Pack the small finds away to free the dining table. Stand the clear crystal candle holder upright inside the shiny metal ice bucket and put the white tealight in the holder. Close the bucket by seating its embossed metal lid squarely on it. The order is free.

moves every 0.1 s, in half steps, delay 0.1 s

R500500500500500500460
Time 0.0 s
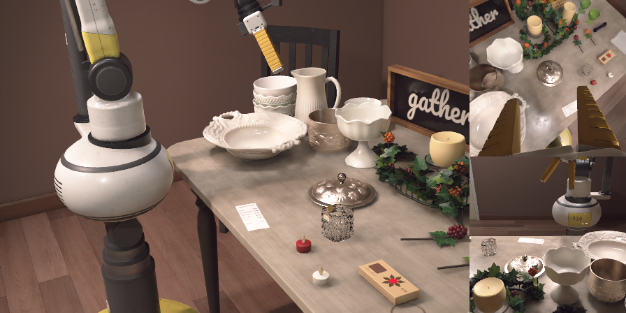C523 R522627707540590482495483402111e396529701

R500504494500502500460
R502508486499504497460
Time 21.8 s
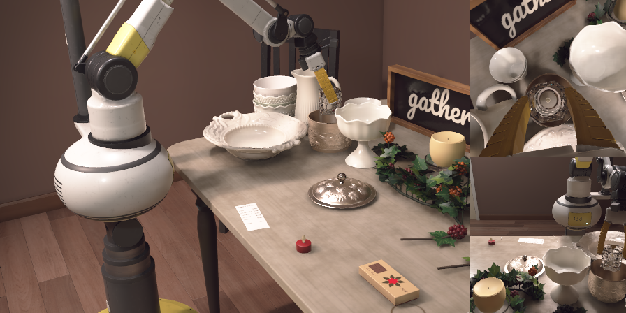C523 R567673778538593502506500400066e464555734

R500522500
R503542499
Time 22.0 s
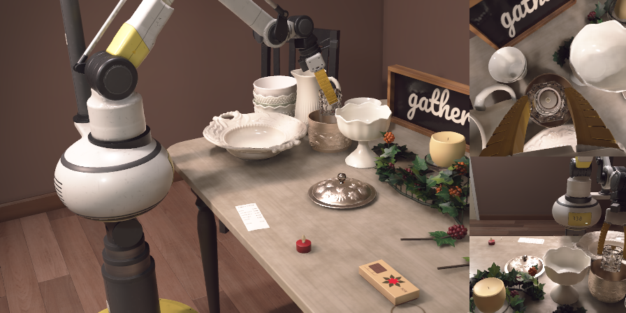C523 R567676778538592502506500400066e465556734

R503558499
R504570500
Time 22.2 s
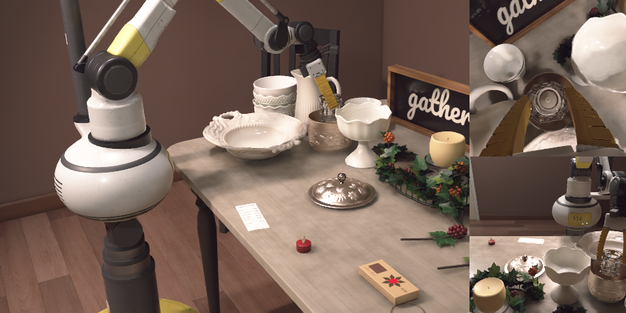C523 R567682778538592502506500400066e468559736

R504574500
R503568499
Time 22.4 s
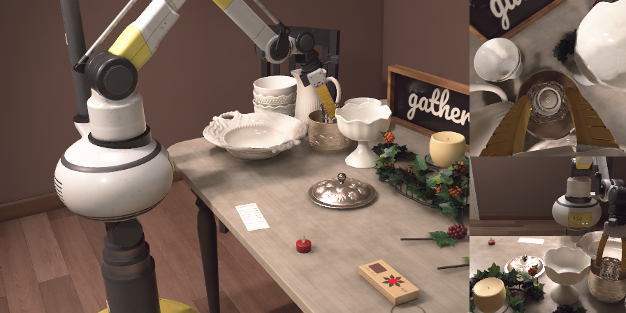C523 R568691778538592502506500400066e472565738

R503554499
R501536498
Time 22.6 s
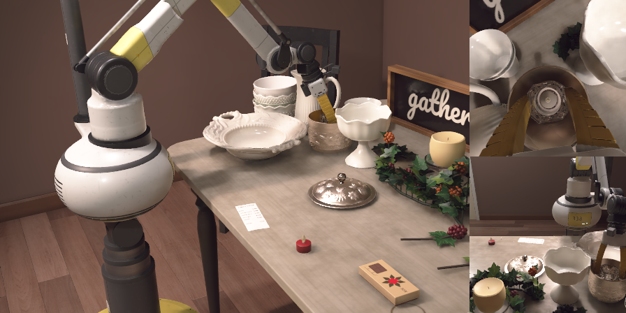C523 R568697778538592502506500400066e475569739

R500522500
R498512499
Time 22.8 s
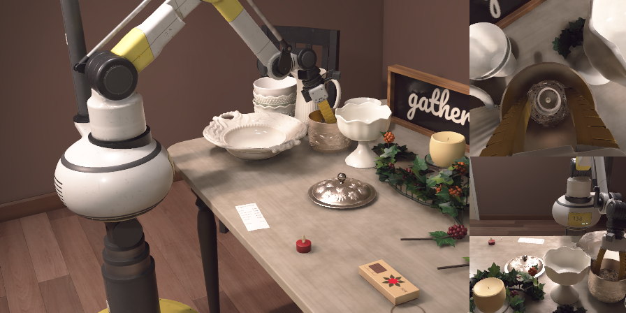C523 R568700778538593502506500400066e476571740

R498512499499500502510
R500508500499500502509
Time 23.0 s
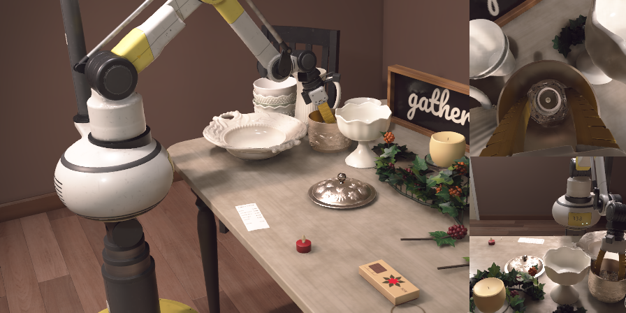C523 R568702778538593502506500400066e477572740

hold
R500500500500500500500
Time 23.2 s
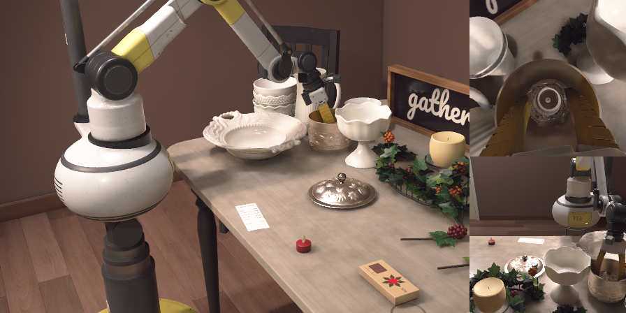C523 R568702778537593502506500400069e477572740

hold
hold
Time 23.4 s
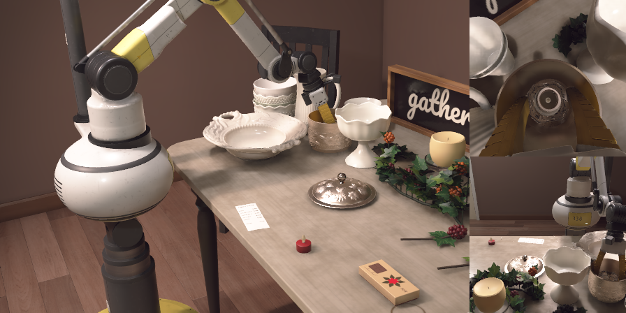C523 R568702778537593502506500400076e477572740

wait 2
R500490500
R500476500
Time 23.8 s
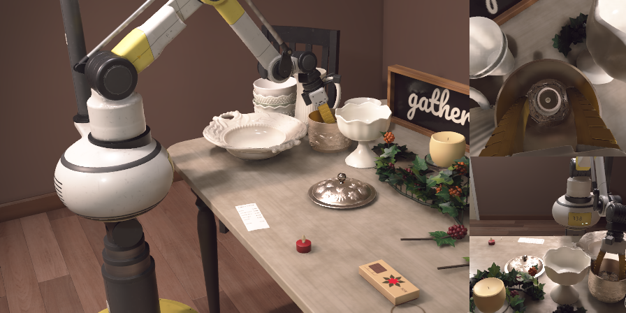C523 R568701778537593502506500400076e477572740

R500452500
R500436500
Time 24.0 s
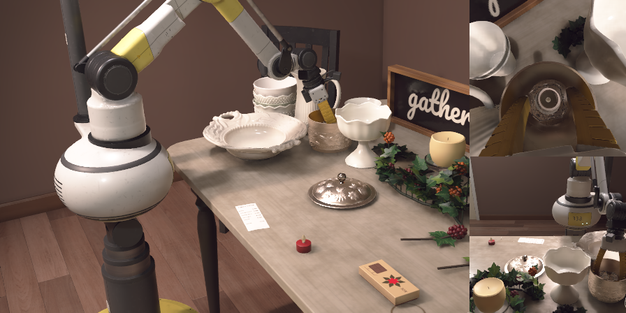C523 R568697778537593502506500400076e475569739

R500424500
R500424500501500498489
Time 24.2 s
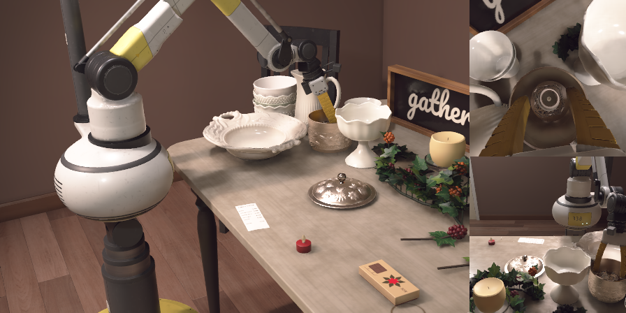C523 R568689778537593502506500400076e472564737

R499442497499504497500
R495464491498508495500
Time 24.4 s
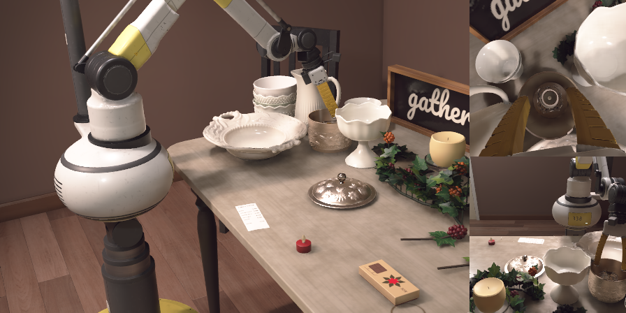C523 R568682777538593501505500400073e469560736

R482482475497514492500
R467492454496520490500
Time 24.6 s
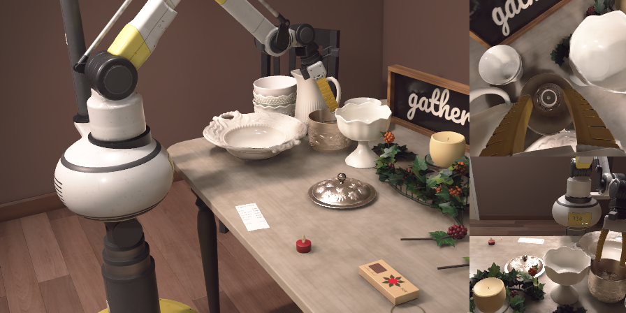C523 R567680775540592499500498400065e466558735

R453498432494524489500
R445502418492528488500
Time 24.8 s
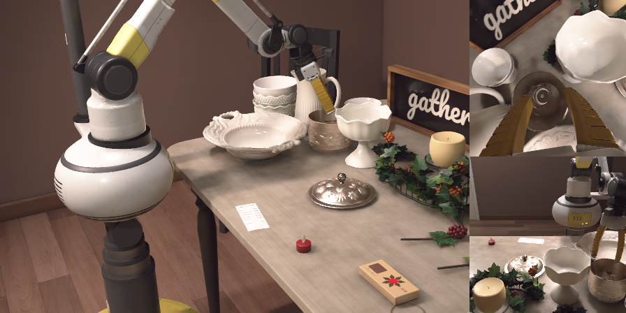C523 R562679768544590494491497400065e464554734

R442504412491532485500
R440506410491534485500
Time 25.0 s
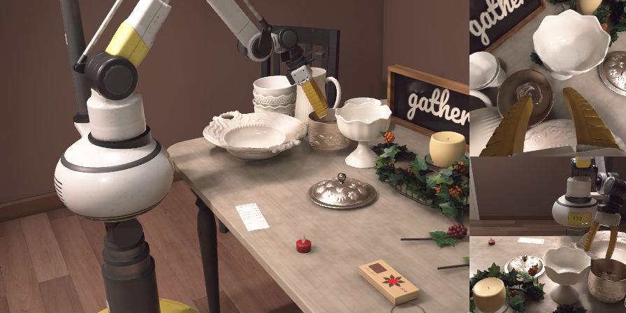C523 R556680759547587486480495402065e461552732

R444506407490534487500
R453508406490532487500
